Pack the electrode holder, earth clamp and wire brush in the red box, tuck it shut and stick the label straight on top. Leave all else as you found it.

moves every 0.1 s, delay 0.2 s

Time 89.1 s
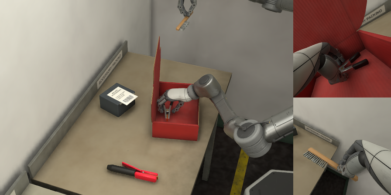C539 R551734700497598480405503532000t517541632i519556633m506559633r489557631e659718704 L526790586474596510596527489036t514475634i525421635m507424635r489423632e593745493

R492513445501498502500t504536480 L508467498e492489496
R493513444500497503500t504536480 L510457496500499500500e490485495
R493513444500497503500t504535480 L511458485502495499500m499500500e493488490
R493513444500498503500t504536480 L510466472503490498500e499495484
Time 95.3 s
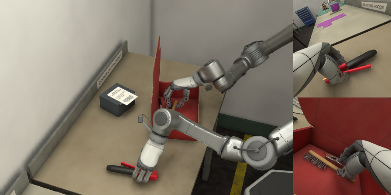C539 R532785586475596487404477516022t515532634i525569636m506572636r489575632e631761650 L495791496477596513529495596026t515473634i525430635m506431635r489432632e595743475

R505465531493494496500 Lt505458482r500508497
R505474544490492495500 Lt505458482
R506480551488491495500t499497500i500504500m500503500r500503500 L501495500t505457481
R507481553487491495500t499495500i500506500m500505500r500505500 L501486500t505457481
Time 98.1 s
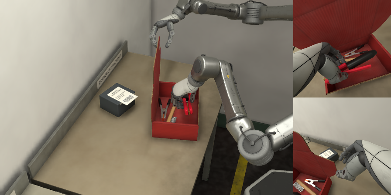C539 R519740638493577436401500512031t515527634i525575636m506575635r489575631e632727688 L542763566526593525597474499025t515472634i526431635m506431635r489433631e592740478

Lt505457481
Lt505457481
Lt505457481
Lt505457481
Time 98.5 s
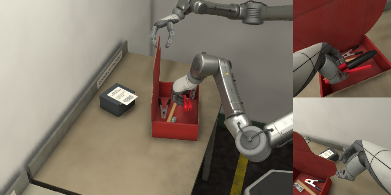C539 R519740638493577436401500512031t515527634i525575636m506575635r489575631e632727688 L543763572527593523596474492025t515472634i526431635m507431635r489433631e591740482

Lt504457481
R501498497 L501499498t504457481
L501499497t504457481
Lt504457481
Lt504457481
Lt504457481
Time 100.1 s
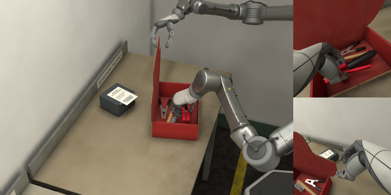C539 R519739638493577436401500512031t515527634i525575636m506575635r489575631e632727687 L542780570519595524598483490025t515472634i526431635m507431635r489433631e599749478

L501515499500500501500t503465487i497519493m499511496r501506498
L501508499t501486497i499508498m500504499r500502499
Lt500501500i500499500m501500500r500499500
L501500499m500499500
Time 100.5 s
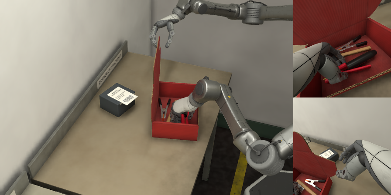C539 R519739638493577436401500512031t515527634i525575636m506575635r489575631e632727687 L542789569517595524598485490025t515472634i526431635m506431635r489433631e602752477

Li500499500r500499500
R501499499 Lt500499500i500499500m500498500r500499500
Lt500501500i500497500m500496500r500497500
Lt499504499i500494500m500491500r500492500
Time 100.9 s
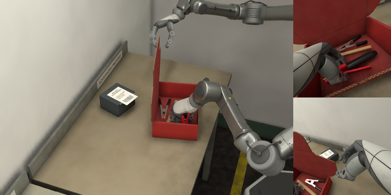C539 R519739638493577436401500512031t515527634i525575636m506575635r489575631e632727687 L542790570516596524598486490029t514476634i526429635m507431635r489431632e602752478

Li500494500m500489500r500491500
Lt500502500i499496500m500489500
Lt500499500i499498500m500492500
hold
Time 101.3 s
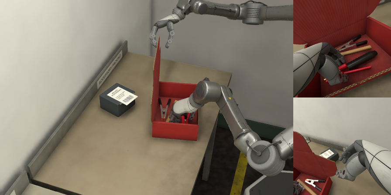C539 R519739638493577436401500512031t515527634i525575636m506575635r489575631e632727687 L542790570516596524598486490038t514478634i526424635m507425635r489424632e602752477

Lt500498500m499496501
hold
L500499499m499497502
L500492499
L500483499m500498502
L501469500m500502500
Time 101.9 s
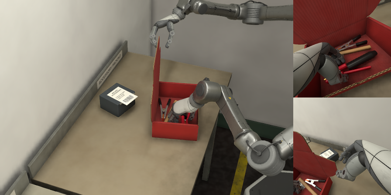C539 R519739638493577436401500512031t515527634i525575636m506575635r489575631e632727687 L542790570516596524598486490040t514477634i525422635m506420635r489421632e602752477

L501458498m501504499
L498455489501499500500e487481491
L495458477503499500500
L491465465505498500500m500501500
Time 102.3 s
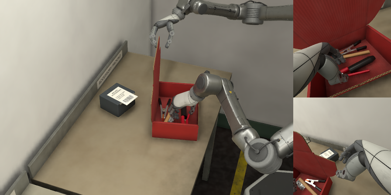C539 R519739638493577436401500512031t515527634i525575636m506575635r489575631e632727687 L542779569516596525598486490040t514477634i525422635m506420636r489421632e599749477

L489471456506497499500i500501500r500502500
L488474452507497500500t501496500i500503500m500504500r500503500
L488474452507497500500t500492499i500505499m500502499r500503500
L487475452507497501500t500500501i500501500m500501500
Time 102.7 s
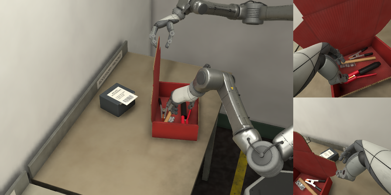C539 R519739638493577436401500512031t515527634i525575636m506575635r489575631e632727687 L538764557516594531599486493039t514477634i525422635m507422635r489422632e599743466

L485475453508497501500t500499500i500501500m500501500
L482476454508497502500t500492499i500504500m500503500
L477477456509498503500t500499500i500500501m500501500
L470480462510499504500i500499500
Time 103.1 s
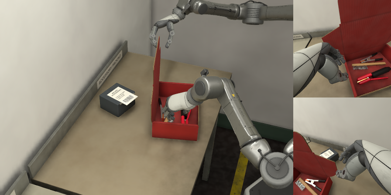C539 R519739638493577436401500512031t515527634i525575636m506575635r489575631e632727687 L532753538513590541599488495033t515474634i525425635m507424635r489424632e604739452

L463482469510501504500
L459484482510502505500
L460486497510503505500
L470489509509504504500
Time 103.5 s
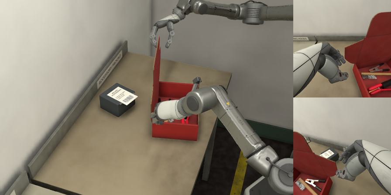C539 R519739637492577436401500512031t515527634i525575636m506575635r489575631e632727687 L519745523509584554600493495031t515472634i525426635m507425635r489425632e607734444

L482492514506503503500
L494495511503502503500
hold
hold
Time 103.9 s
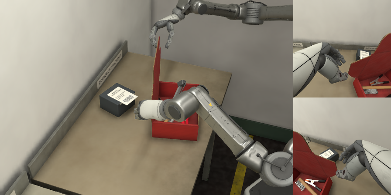C539 R519740637493577436401500512031t515527634i525575636m506575635r489575631e632727687 L506740524508577563599499489031t515473634i525425635m507425635r489425632e601732449

L501500500
R501500499t500502500i500498500m500498500r500498500 Lt500499500m500501500r500502500
R500502495t500501500i500499500m500499500r500496500 L501502505t501497500i500504500m500504500r500504500
R499505490t501508498i500496499m500498499 L502505510t500494499i500502500m500501500
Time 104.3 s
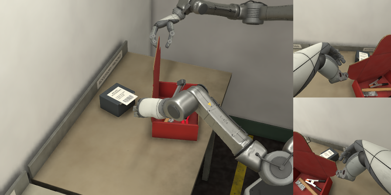C539 R519739637493577436401500512031t515527634i525575636m506575635r489575631e632727687 L505739525507577564599500488031t515473634i525425635m507425635r489425632e601733450

R498508484t500501500i500499500m500499500r500499500 L503509515t500499500i500500501r500501500
R498510479t500503500i500498500m500499500r500499500 L503511519t500499500i500501500m500502500r500501500
R498510481t500510497i499494498m500497499 L503510518t500495499i500504499
R499507485t500499500i500499500m500499500 L503507514t500501500i500502499m500500501
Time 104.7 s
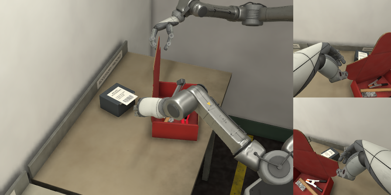C539 R518742634493577436401500512024t516532633i525572635m506573635r489572631e631728686 L506742529507577564599500488025t515469634i525427635m507427635r489428632e600734452

R500504491t500501500i500499500m500499500 L503503508t499500500m499500500
Rt500506499i500496500m500498500 Lt500493498i499504499m500502499
Rt499497501i500501500m500501500 L501499500t500501501i500499501m500502500
Rt500504499i500497499m500498499r500496500 Lt500499500i500499500m500501500r500502500
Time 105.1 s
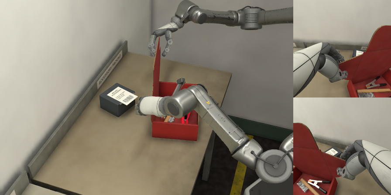C539 R517745628493577436401500512021t516533633i524570635m506571635r489571631e629731683 L506745535507577564599500488023t515468634i525429635m507428636r489429631e600737456

Rt499494502i501502501m500500501r500499500 Lt500494498i500503499m500503499r500505500
Rt500501501i501498501m500496501r500496500 Lt500500501i500502500m500502500r500503500
Ri500498501r500495500 Lt500499501i500502501m500504501r500505500
Rt501504500i500495500m500495500 Lt500501502i500501501m500503501r500506500
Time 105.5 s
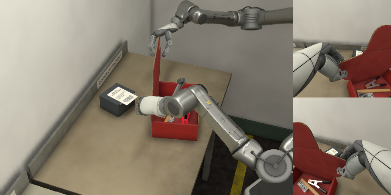C539 R517745628493577436401500512017t516536633i525567634m506570635r489569631e629731682 L506745535507577564599500488019t516465633i525430635m506430635r489431632e600737456

Rt501504500i500494500m500494500r500495500 Lt501497500i500504500m500505500
Rt501504500i500495500m500494500r500495500 Lt501495500i500505500m500506500r500506500
Ri500495500m500494500r500495500 Lt501495500i500504500m500505500r500506500
Rt501503501i500494500m500494500r500494500 Li500504500m500505500r500506500
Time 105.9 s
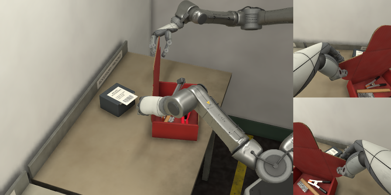C539 R517745628493577436401500512011t516537634i525564636m506565636r489564631e629731682 L506745535507577564599500488013t516464634i524433635m506435635r489437632e600737456

Rt501503501i500494500m500494500r500495500 Lt501496500i500505500m500506500
Rt501504500 Lt501496500
Rt501505498i499496499m500498499r500497500 Lt500500499i500505500m500504500
Rt502517493i498492496m500496497r500495500 Lt500498499i500504500m500502499
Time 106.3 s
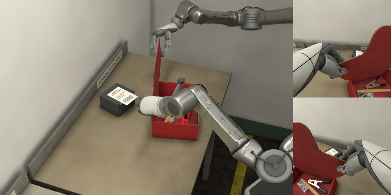C539 R517745628493577436401500512001t517540635i525558636m506558636r489557632e629731682 L506745535507577564599500488003t517459635i525439635m506441636r489443632e600737456

Rt503526489i497486494m500493496 Lt501487495i499505497m500505497r500503499
Rt503529487i497485493m499492496r500494497 Lt503476491i498510495m499507496r500504498
Rt503529487r500493497 Lt504470487i497513493m499509495r500504498
Rt503529487m499493496 Lt503472488r500504498
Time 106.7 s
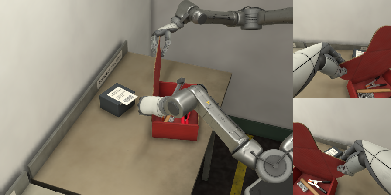C539 R517745628493577436401500512000t517541634i525556635m507556635r488555633e629731682 L506745535507577564599500488000t517459634i525443635m507443636r489445632e600737456

R503498499500502500500t503529487r501495498 L503499499500497500500t503472488e500500499
R505499499500506500500t503529487 L505499499500493499500t503473488
R508499498500511500500t503529487m500494497r501495497 L508499499500488499500t503473488
R511499497500515500500t503529487 L511499500500485500500t502473488
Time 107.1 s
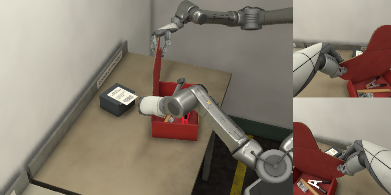C539 R517745628492577437401500513000t517542634i528555635m506555635r488553632e629732682 L506745535506577564599501490000t517457634i523443634m506443636r488446631e600737455

R513499496499518500500t503529487i494485493 L513499500501482500500t502473488
R513499495499519499500t503529487 L513499501501481499500t502473488m500510495
R512499493499520498500t503529487r500494497 L513499503501480497500t502473488
R512499492498520497500t504529487 L513499504501480497500t502473488i499512495
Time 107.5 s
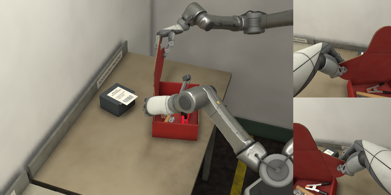C539 R520745627480577439405500532000t517542634i528554635m506556635r489554632e633738682 L509745535494577564600500510000t517457634i523443634m506443636r488445631e604743456

R512500490497519497500t504529487 L514500506502481496500t502473488
R513500489496518497500t504529487 L515500507503481495500t502473488
R513500487494518497500t504529487 L515500508505481495500t502473488
R513501486494518497500t504529487r500494497 L514501509506482495500t502473488
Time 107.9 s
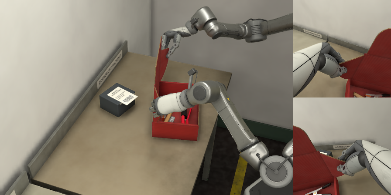C539 R524745626466576446418504557000t517541634i529554635m506556635r489555632e634745676 L514745536479576561593496537000t517457634i523443635m507443636r488445631e607750463

R512502486493518498500t504529487i492485493 L514501509506482496500t502473488
R512502485493518499500t504529487r500495498e495514476 L514501510507482497500t502473488e502511526
R511503485492518499500t504529487i492484492r500496498 L514502511508482498500t502473488e504512527
R510502484492517500500t505530487 L513502512508482499500t502473488e505512529
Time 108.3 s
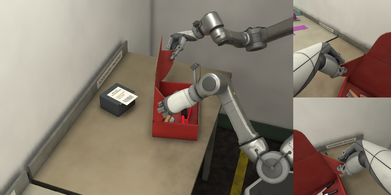C539 R529745622454573450437512576000t517541634i529554635m506555635r489554631e633752667 L519746539467574559579488560000t517457634i524443635m507443636r488445631e608756473

R510503483492517501500t505530487m500494497 L512503512509482500500t502472488i499511495e506512530
R509504484492517503500t505529487i499485493 L512504512509483501500t502472487r500503499
R509505483491517504500t504529487 L513505512510483502500t502472487
R509506483491516506500t504529487 L513506513510484504500t502472487
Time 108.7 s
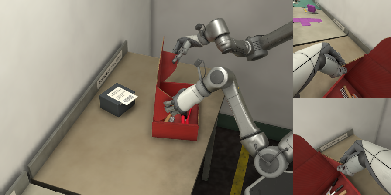C539 R532746618443569455455520587000t517541634i521556635m506556635r488554631e632758657 L523746542454569557563481575000t517458634i524443635m507443636r488445631e611761483

R510508483492513509500t504529487 L514508513510486508500t502472487
R512511484493511513500t504529487r501494497 L515511511510489512500t502471488i498510496r501505498
R514515487494507517500t504529487e532521493 L516515508509493515500t502471488e533520496
R516518490497503519500t504529487m499491496 L516518505507497518500t502471488e536519485
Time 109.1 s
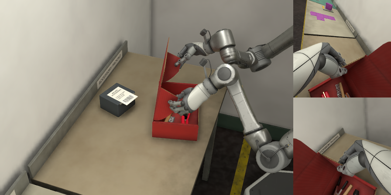C539 R535748613425558467478526594000t517541634i522556636m507558635r488556632e635765646 L528748546435558549542474587000t517458634i525443634m507442636r488443631e617767493

R516521493500500519500t503529487r500495498 L516520502504499519500t502471487m498512494r500505498e536517479
R514522495502499518500t503529488m499490496e544517503 L514521501502500519500t502471487
R513522497505499517500t503528488e544517494 L512521499499500519500t502472487e534512484
R511521497507500515500t503528488e539515489 L510520498497500517500t502472487r500504498e533512493
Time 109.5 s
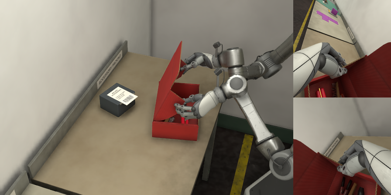C539 R541753610410537475482521596000t517542634i523557636m507558635r489557631e649773645 L534754547419538545540479589000t517458634i525443635m507441636r489443631e630775490

R507516498507499510500t503528488e528510491 L507515499495500512500t501472488e522508496
R504510499506499506500t502523491i499486494m499493497r500497499e517506494 L503509499495501507500t501473488e509503495
Rt501509497i500495498m500498499r500499500e508502498 L500504500497501503500t501473488i498511495
R500504499501499500500t500499500i500501500m500501500r500501500 L500502500t501473488r500502499
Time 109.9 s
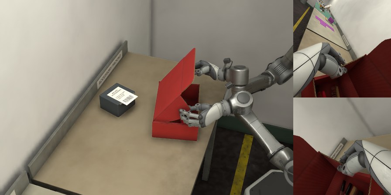C539 R545759610404521479481508598000t517542634i522557636m507557635r489556631e664779641 L538760546412521542541491591000t517457634i525443635m507442635r489444631e643779486

Rr500501500 L500501501500501500500t501473488
Rt500499500m500501500r500502500 Lt501473488i497511495
R500501499500499500500t500499500i499500500m500502500r500502500 Lt501473488
Rt500497500i499502500m500503500r500504500 Lt501473488
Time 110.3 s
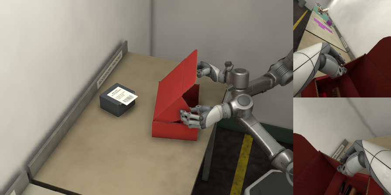C539 R546761611404519480481503598002t517540634i523559636m506558635r489556631e666779640 L538761545411519541542497591000t517457634i526443635m506442635r489445630e643779485

Rt499494500i499508499m500508500r500508500 Lt501473488
Rt499493500i501512499m500511500r500510500 Lt501473488i498512495
Rt499496500i502511499m500508500 Lt501473488
Ri503503500m500502500 Lt501473488
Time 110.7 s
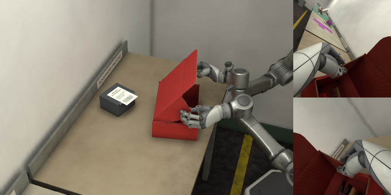C539 R546761610404519480480503598008t516538634i522562636m507562635r488561631e666779641 L538761545411518542542497591000t517457634i524443635m506442635r488445630e643779485

Lt501473488
Rt500498500i501499500m500501500r500503500 Lt501473488
R509499500t499497500i500502500r500503500 Lt501473488
R520498500 Lt501473488r500501500
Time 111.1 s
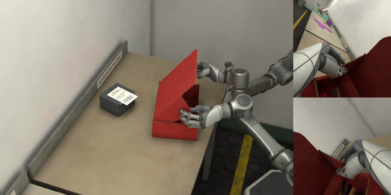C539 R546761610404519479480503598019t516533634i525570635m506569635r488568631e666779641 L538761545411518542542497591000t517457634i525443635m506442635r488445630e643779485

R534495502501499499500m500501500 Lt501473488
R542492506503497498500t500498500m500501500r500501500e532500518 Lt501473488
R536488517508493496500t499495500i500504500m500505500r500505500e528492536 Lt501473488r500502499
R523484526511489494500t499492500i500507500m500508500r500508500e518483550 Lt501473488
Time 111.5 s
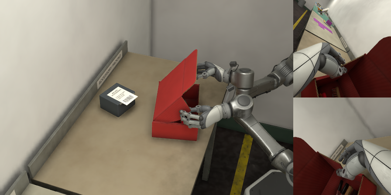C539 R551761610404519479480503598024t515531634i525571635m507571635r488571631e673780641 L538761545411518542542497591000t517457634i525443635m506442635r488445630e643779485

R512479530513487493500t498490500i500510500m500510500r500510500e507476556 Lt501473488
R506476527514487492500t499491500i500509500m500509500r500509500e498471556 Lt500473488
R499470521514487492500e485467552 Lt500473488
R492464516514487493500e474463548 Lt500473488
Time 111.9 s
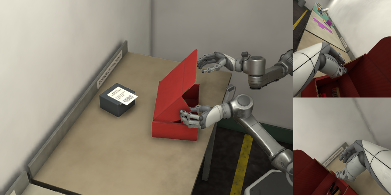C539 R564755619410531470466492594038t514523634i525578635m507578635r488579631e681774659 L538761545411519542542497591000t517457634i525443635m506442635r488445630e643779485

R487459511514487493500e465459544 Lt500473488
R484456507514488492500e459453541 Lt500473488
R481457504514488492500e457448537 Lt500473488r501501500
R479460503513487492500e461446533 Lt500473488
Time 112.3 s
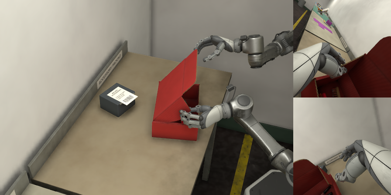C539 R563744626419545462450480584050t513518634i525584635m507584635r488584631e672760680 L538761545411519542542497591000t517457634i525443635m506442635r488445630e643779485

R477464501513487492500e463446527 Lt500473488
R475467499514487493500e464446520 Lt500473488
R473471497514488493500 Lt500473488
R474474495512488493500 Lt500473488
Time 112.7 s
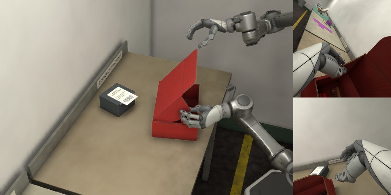C539 R554726628434563459431472566050t513518634i525584635m507584635r488584631e656738694 L538761546411519542542497591000t517457634i525443635m506442635r489444631e643779485

R479480495509490494500 Lt500473488
R485485497507493496500 Lt500473488
R492492498 Lt500473488
Lt500473488
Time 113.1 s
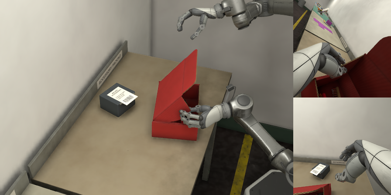C539 R545717627447575461419469550050t513518634i525584635m507584635r488584631e643719698 L538761546411519542542497591000t517457634i525443635m506442635r489444631e643779485

Lt500473488
Lt500473488
Lt500473488
Lt500473488
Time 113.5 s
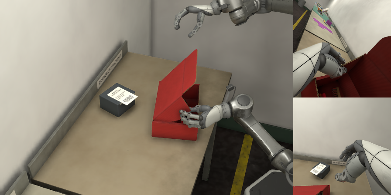C539 R542715626450578462416469545050t513518634i525584635m507584635r488584631e641716698 L538761546411519542542497591000t517457634i525443635m506442635r489444631e643779485

L500500499t500473488
R500500499 Lt500473488
Lt500473488
Lt500473488
Lt500473488
Lt500473488
R500499495501499500500 Lt500473488
R498500486503498499500 Lt500473488
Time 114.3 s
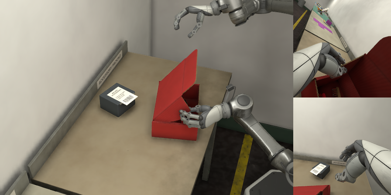C539 R541715626450578462417469545050t513518634i525584635m507584635r488584631e641717698 L538761546411519542542497591000t517457634i525443635m506442635r489444631e643779485

R494501474505496497500 Lt500473488
R490502461507494496500e464495480 Lt500473488
R489502452508493495500e457493473 Lt500473488
R490503446509492495500e455493468 Lt500473488
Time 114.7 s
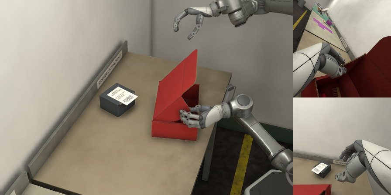C539 R541716623452579463415469543050t513518634i525584635m507584635r488584631e636717695 L538761546411519542542497591000t517457634i525443635m506442635r489444631e643779485

R493503443509492495500e456494464 Lt500473488
R497503443508492495500e458493460 Lt500473488
R499502443508492494500e461491460 Lt500473488
R500503444507492495500e464491457 Lt500473488
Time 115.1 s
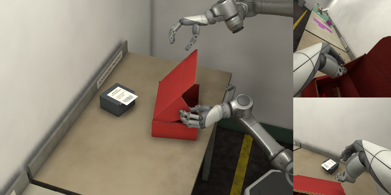C539 R536718601463587469409471528050t513518634i525584635m507584635r488584631e618714682 L538761546411519542542497591000t517457634i525443635m506442635r489444631e643779485

R502504450506493496500e471493461 Lt500473488
R505505462505495498500 Lt500473488
R509506475503497499500 Lt500473488
R514508488501498501500 Lt500473488
